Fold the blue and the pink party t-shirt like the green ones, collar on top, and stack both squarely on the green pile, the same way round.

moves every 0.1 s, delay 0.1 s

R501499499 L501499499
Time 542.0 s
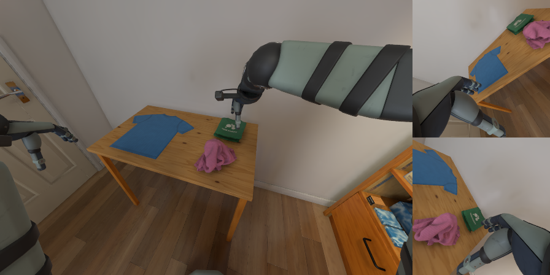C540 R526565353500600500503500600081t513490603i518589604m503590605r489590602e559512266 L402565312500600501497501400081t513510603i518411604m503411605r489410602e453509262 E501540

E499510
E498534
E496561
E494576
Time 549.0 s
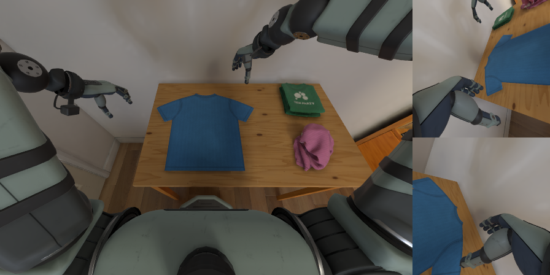C560 R532579361500600500458501591069t513499605i518580606m503582605r490583602e576514279 L429586326500600500441500419065t513497606i517420606m503419605r490418602e452506273 E500560

R508517501500490500500t500512501i500494501m500495500r500498500 L532518498500512499500t500502499i500500499m500502500e507505506
R508517501500490500500t500500499i500498500m500497500r500497500 L534518496500511499500t500501500i500499500r500503500e512506508
R508517502500490501500t500500499i500499500m500499500 L537518495501511500500t500491499i500505500m500505500r500502500e510503503
R507517502500489501500t500506500i500496500m500497500r500497500 L538518494501510500500t500501499i500502500m500503500r500503500e512502501
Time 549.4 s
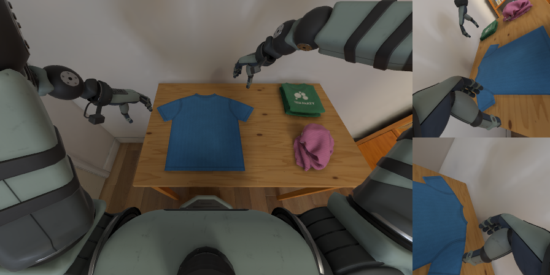C560 R535587362501600500445501583062t513504605i518577606m503579605r490580602e581518281 L443594325500600500427500432065t513497605i518420606m503421605r490421602e455507275 E500560

R507517501501489500500t500498499i500500499m500499500 L540517492500510500500t500498500e516504502
R507518501501490500500t500504500i500498500m500498500r500498500 L541517490500511500500t500492499i500506500m500505500r500503500e511502500
R507518502500490500500t500496499i500502499 L542516489500511499500t500502499i500501499m500501500e502498496
R507517502500489500500t500502500i500498500m500498500r500498500 L542516488500510499500t500503499i500499499m500501500e496497495
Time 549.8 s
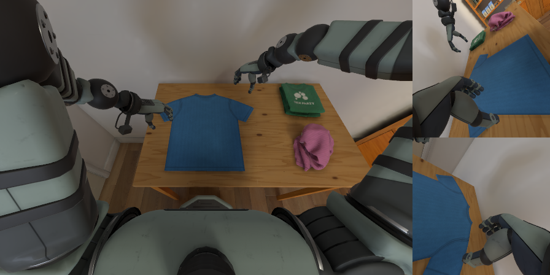C560 R538595363500600500432500574059t513505605i518576605m503577605r490578602e584523284 L461602322500600500417500444051t513490605i517427606m504426605r490423602e460508274 E500560

R507517501500489500500t500498500i500499500 L542515488501510500500t500505500i500498500m499500500r500502500e496498497
R507517501500490500500t500501500i500498500 L542514487501510500500t500501500i500502500m500502500r500503500e499500501
R507517502500490500500t500502500r500498500 L542514487500510499500e497502504
R507517502500490500500t500508500i500496500m500498500r500497500 L541514487500510499500t500498500i500501500e495503507
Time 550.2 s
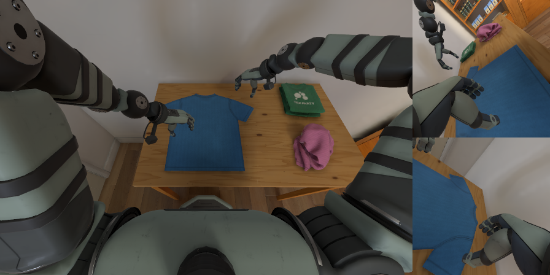C560 R541603365500600500421500562058t513504605i518574605m503576605r490576602e586528288 L479609317500600500410500457055t513494604i517426605m503427605r490426602e459507272 E500560

R506517502500490500500t500501500i500499500m500497500 L539513487500509500500t500499500i500501500r500502500e500505508
R506516501500490500500t500505500i500495500r500497500 L537513487500508500500t500494500i500503500m500502500r500503500e502506510
R506516501500491500500t500498500i500499500m500499500r500499500 L536513486500507499500t500499500i500501500m500501500r500501500e501508512
R506515501501491500500t500501500i500499500m500499500r500498500 L534511486501506499500t500497500i500502500m500501500r500502500e501508512
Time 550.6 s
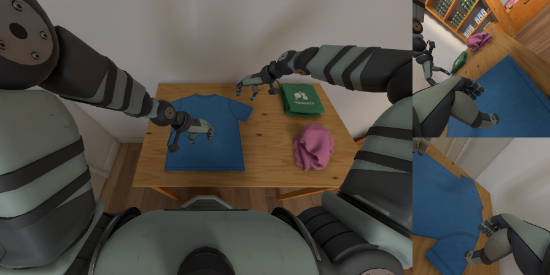C560 R544611366500600500413500549050t513509605i517571605m504573605r490573602e586534292 L496616311499600500405499470050t513491604i517429605m503428605r490429602e459508275 E500560

R505515501501491500500t500499500m500498500 L533510486501505499500t500489499i500506500m500504500e506508510
R505514501500491500500i500499500 L532510485500505500500t500499500i500503500m500503500r500502500e506510511
R505514501500491500500t500501500m500499500r500498500 L531510484500505500500t500496500i500503500e503511513
R505514501500492500500t500508499i500495500m500498500r500498500 L529509485500505499500t500504500i500499500m500501500r500502500e506511512
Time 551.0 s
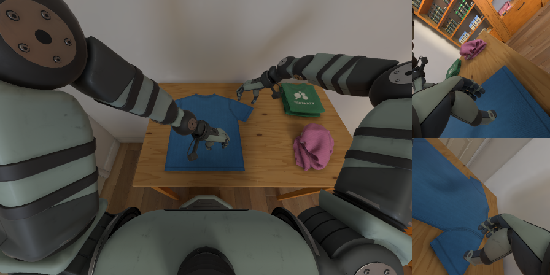C560 R547617367500600500407500537050t513508605i517570605m504571605r490572602e586539295 L510621305499600500402499478042t513486604i517433605m504431605r490430602e461511279 E500560

R504513501500492500500t500501500i500499500m500497500 L527509485500504499500e507512512
R504512501500493500500t500507500i500495500m500497500r500498500 L527509484500504500500t500502500i501500500m500502500e508512511
R504511500500493500500t500498500i500501500 L526507484500504500500i500501500e507512511
R504511500501493499500t500499500i500499500 L524507485500504500500r500501500e504514513
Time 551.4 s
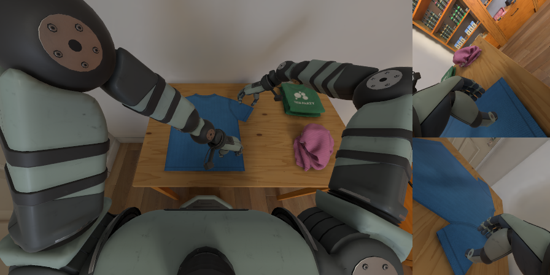C560 R549623367500600500403500526042t513513605i517567605m504569605r490569602e585545298 L522625299500600500401500485044t513488604i518432605m504432605r490432602e464516284 E500560

R503511501501493499500i500501500m500499500r500499500 L522507486500504500500t500496500i500502500e504515514
R503509501500494500500 L519506487500503499500t500499500i500501500e505513511
R502505500 L512503492501502499500e504508507
Le501504503
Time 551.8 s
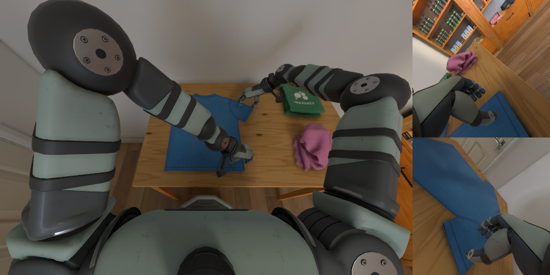C560 R551628368500600500401500517043t513512605i517567605m504568605r490568602e583550301 L531628294500600500401500490041t513487604i518434605m504433605r490432602e466521288 E500560

Lt500501500
hold
hold
hold
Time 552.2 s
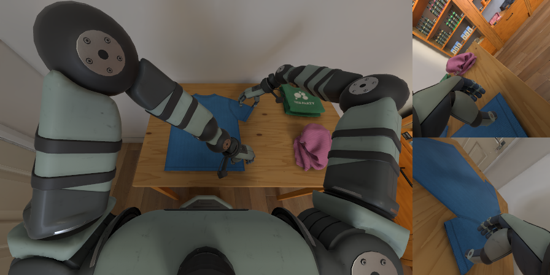C560 R551628368500600500401500517043t513512605i517567605m504568605r490568602e583550301 L532628294500600500400500490042t513487604i518434605m504433605r490433602e467522289 E500560

R499499498 L499499499
R498498498
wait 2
L499499499
hold
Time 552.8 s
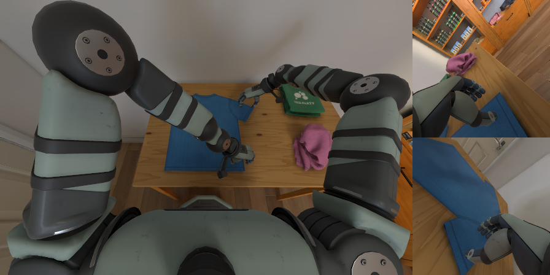C560 R551628368500600500401500517043t513512605i517567605m504568605r490568602e583550301 L532628293500600500400500490042t513487604i518434605m504433605r490433602e466522289 E500560

R499501499 L498501499
R499504499 L497504498
R499507499 L497508498
R498509499 L496510498e498510510
R498510499 L496510498e495512512
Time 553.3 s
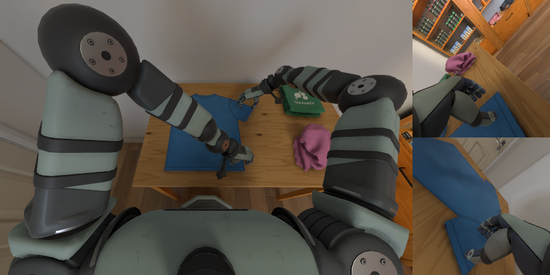C560 R551630368500600500401500517043t513512605i517567605m504568605r490568602e583551301 L531630293500600500400500490042t513487604i518434605m504433605r490433602e467523290 E500560

R498509499 L496510498e495512511
R498509498 L496510498e497511509
R499508498 L497508498e499509507
R499505499 L497506498
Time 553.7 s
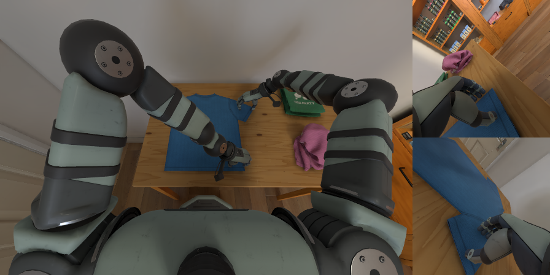C560 R550634368500600500401500517043t513512605i517567605m504568605r490568602e583554302 L530634293500600500400500491042t513487604i518434605m504433605r490433602e465528294 E500560

R499501499
hold
hold
hold
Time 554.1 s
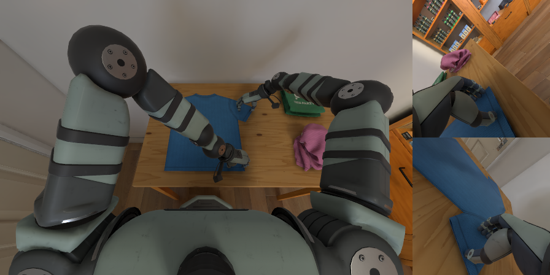C560 R550636368500600500401500517043t513512605i517567605m504568605r490568602e582555302 L529636292500600500400500491042t513487604i518434605m504433605r490433602e465529295 E500560

hold
R499501499 L500501499
R499503499 L500502499
R498503499 L499503499
R498503499 L499503499
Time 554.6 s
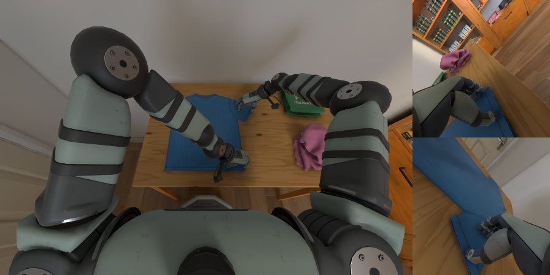C560 R550637368500600500401500517043t513511605i517567605m504568605r490568602e582555303 L529636292500600500400500491042t513487604i518434605m504433605r490433602e465529295 E500560

hold
hold
hold
Rr500497500 L498501500t500499500r500503500
R498502499t500512499i500494500m500497500r500494500 Lt501489499i500506499m500503499r500507500
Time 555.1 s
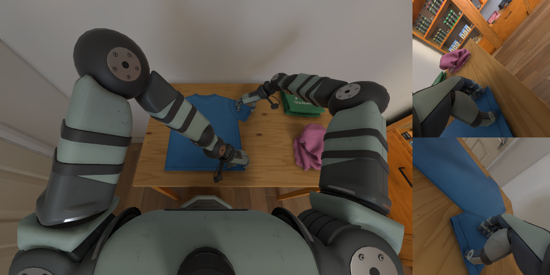C560 R550637368500600501401500517044t513510605i517567605m504567605r490568602e582556303 L529637293500600500400500491042t512488604i518434605m504433605r490433602e466530296 E500560

R497502499t502526495i500486498m500493499 L497501499t502476495i500514498m500507499
R497502499t504538487i500478495m500488497r500495500 L497501499t503464487i499521495m500511497
R497502499t504534485i500478493m500487496r500494500 L497500499t504467485i499520494m500513497r500504500
Rt502518492i499486496m500489498r499492500 L497499499t502481492m500511498r499507500
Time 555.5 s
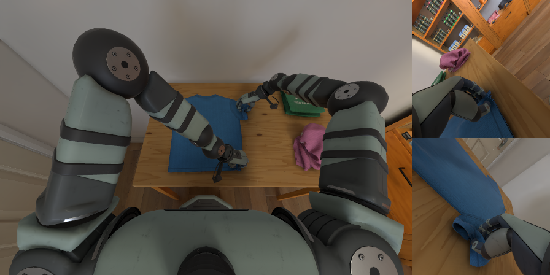C560 R549637368500600500401500517003t515539598i518551603m504558603r490562602e582556303 L529637292500600500400500491005t514462598i517448603m504442603r490439602e466530296 E500560

R498500498t500504499i499492498m500495500r499492500 L497499499t501493499i500510498m500506500r499507500
R497500498t499500501i499494499m500498501r500493500 L497500499t501497500i500509498r500506500
R497500499t499497502i500495499m500499501r500494500 L497500499t500500501i501508498m500503500r500505500
R497500499t499496503i500497500m500499501 L497500499t500501501i500507498r500505500
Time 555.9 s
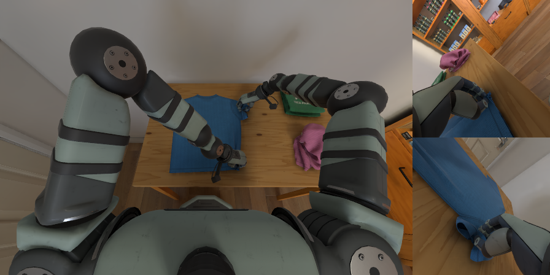C560 R548637368500600500401500517000t514539599i517550603m504552603r489552602e581556303 L528637292500600500400501491001t514460599i517448604m503447604r489447602e465530296 E500560

R497500499t499496503r500497500 L497500499t500503502i500505499m500502500
R497500499t500499502i500498500m500499501r500498500 L497500499t500501501i500506499m500502500
R497500499t501507498i500494499m500497500r500498500 L497501499t501493497i500509497m500504499r500502500
R497500499t501511496i500492498m500496499r500498500 L497501499t501488495i500512496m500505499
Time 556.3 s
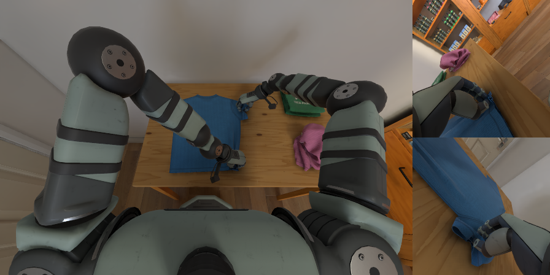C560 R548637369500600500401500517001t513535602i517548604m504550604r489549602e581556303 L527637292501600500400501491002t514463601i517450604m503448604r489450602e464530296 E500560

R497500499t502516493i500489496m500495498r500497500 L497501499t502480489i499516493m500508497r500502500
R496501499t502519490i499487495m500494498 L497500499t503478488i499518493m501508497
R496501499t503523487i499484493m500492497r500498500 L497501499t503477486i499520491m501509496r500502500
R497500499t503525485i499483492m500492497r500498500 L497501499t504476486m501510496r500502500
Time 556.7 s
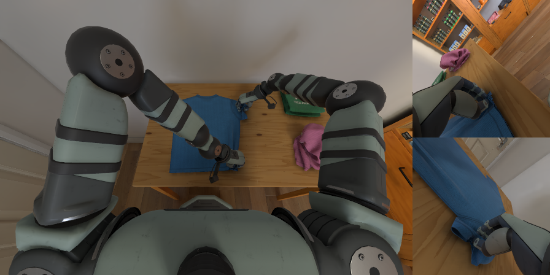C560 R547637369500600500401500517000t513536602i517548604m503548604r489546602e581556304 L526637292501600501400501491000t514462601i517449605m504450604r489452603e463530296 E500560

R497501500t504527483i500481491m501491496 L497501499t503475485i499521490r500503499
R497501500t505528483i500480491r500498500 L497501499
Rm501491496 L497501499i499522490m500511496
Ri498480490
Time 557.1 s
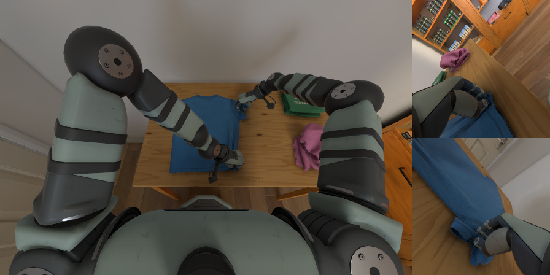C560 R546637369500600500401500517000t514536602i518548605m504547604r489544603e580556304 L526637292501600500400501491000t513461601i516449605m504450604r489453602e463530296 E500560

Rt504529482i499479490m500490496r500499500 Li501523490m500511495r501502500
Lt504475484
Lt504474484
Rt504530482r500499500 Li500523489r500502500
R499501499i499479489 Lm501511495
Rm500490495
Ri499478489r500499500 L500501500t502486493i501513495m500503498r500494501
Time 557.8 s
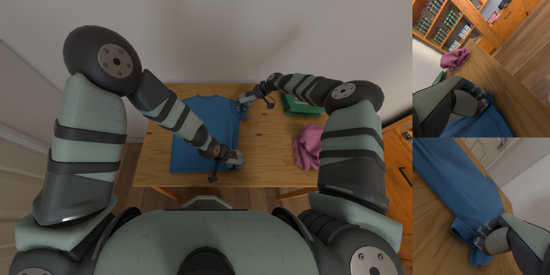C560 R546637369500600500401500517000t513536602i517547605m504546604r489542603e580556304 L525637292501600500400501491000t514461601i516449605m504451605r489455603e463529296 E500560

Rt504530481 L502500500t500512503i501493500m499487501r500481501
Rt504530481 L503500499t499532504i501479500m499480501r500477500
Ri498477489r500499500 L504500499t498537503i500476500m500481501r500478498
L504500500t499534499m500483499
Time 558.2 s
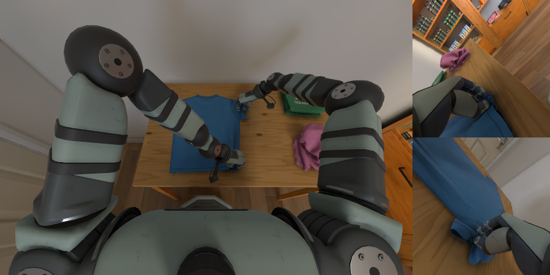C560 R546637369500600501401500517000t514537602i518548605m502543603r489542603e580556304 L526637292500600500400500491016t513470603i517443606m503441606r489439604e464529296 E500560

Rm502492496 L503501500t500524497i500493500r500493499
Rt504530481 L503500499t500516497i500499500m500496500
L504499499500500500500t500508498
L504499500t500499500m500501500
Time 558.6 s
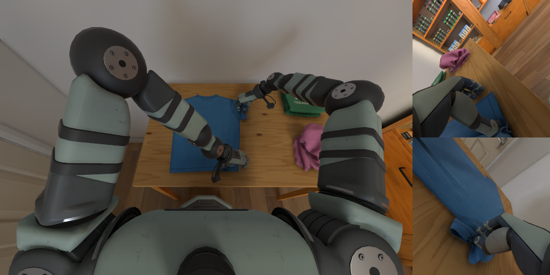C560 R546637369500600501401500517000t514537602i518547606m502543604r489541603e580556304 L528637292500600500400500491068t512505603i518425606m503425605r489426602e465530296 E500560

Rm502491496r500499500 L503500500t500490502
Ri498476488 L503500499t500489503
L503499499t500491502
Rm499490495 L503499499t501494501e499503503
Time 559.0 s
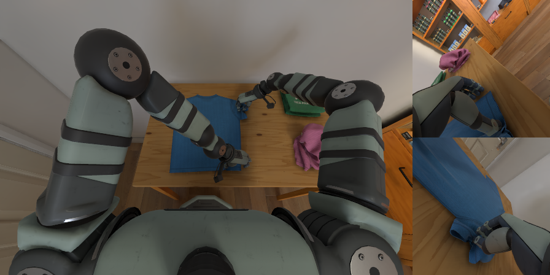C560 R546637369500600501401500517000t515538602i518547606m505544605r489540603e580556304 L530637292500600500400500490063t512501604i518426606m503426605r489426602e466530295 E500560

L503500499t501495500e497506505
L503500500t501496500e496507506
L503500500e497506505
L504500500e499505503
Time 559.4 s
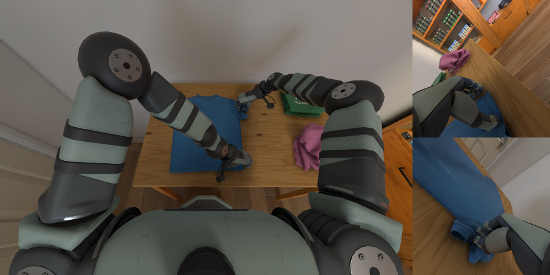C560 R546637369500600501401500517000t515538602i518548606m505544605r489540603e580556304 L531637292500600500400500491057t513495605i518426606m503426605r489426602e466532297 E500560

L503500500
L503500500
L503499500t500499500
L503496499
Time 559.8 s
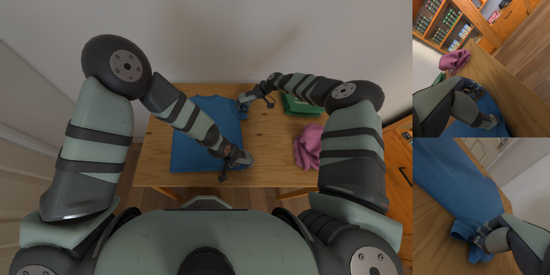C560 R546636369500600501401500517000t515538602i518548606m505544605r489540603e580556304 L533637293500600500400500491056t513494605i518426606m503426605r489426602e466532297 E500560

L501492499
Lt500501500
hold
hold
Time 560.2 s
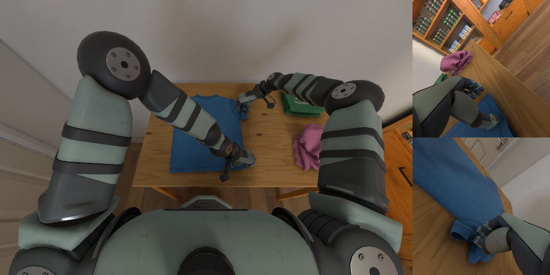C560 R546636369500600501401500517000t515538602i518548606m505544605r489540603e580556304 L534635293500600500400500491056t513494605i518426606m503426605r489426602e466531296 E500560

L500499500t500499500m500502500r500502500
L500499501t500495500i500504500m500505500r500505500
Lt500492500i500507500m500508500r500508500
L499500501t500489500i500510500m500510500r500510500
Lt500489500i500511500m500511500r500511500
